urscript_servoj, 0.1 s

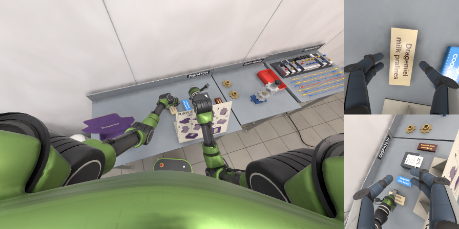R joints -17 -5 125 -4 -51 141, 576 -140 339, 63 -29 -72, -65 -70 -29, 36, tips 0 -27 145, 12 26 147, -12 26 147. L joints -16 24 51 34 -45 109, 632 37 40, 15 8 -99, 43 -90 0, 77, tips 0 48 146, 12 -46 147, -12 -47 147. Torso joints 777. Base. Camera 96 4 962, 44 3 -90, 7 -100 0
servoj([-0.3051, -0.0873, 2.1795, -0.0707, -0.8932, 2.4584]) # right
rq_move(182) # right
set_thumb([0.000, -0.027, 0.145]) # right
set_index([0.012, 0.026, 0.147]) # right
set_middle([-0.012, 0.026, 0.147]) # right
servoj([-0.2746, 0.4113, 0.8858, 0.5933, -0.7876, 1.9065]) # left
rq_move(100) # left
set_thumb([0.000, 0.048, 0.146]) # left
set_index([0.012, -0.046, 0.147]) # left
set_middle([-0.012, -0.047, 0.147]) # left
set_torso([0.777])
set_base([0.000, 0.000, 0.0000])

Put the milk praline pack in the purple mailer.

servoj([-0.3053, -0.0879, 2.1804, -0.0710, -0.8932, 2.4586]) # right
rq_move(183) # right
set_middle([-0.012, 0.025, 0.146]) # right
servoj([-0.2753, 0.4476, 0.7638, 0.6464, -0.7160, 1.8335]) # left
rq_move(109) # left
set_thumb([0.000, 0.045, 0.146]) # left
set_index([0.012, -0.044, 0.147]) # left
set_middle([-0.012, -0.044, 0.147]) # left
set_base([0.000, 0.000, -0.0002])
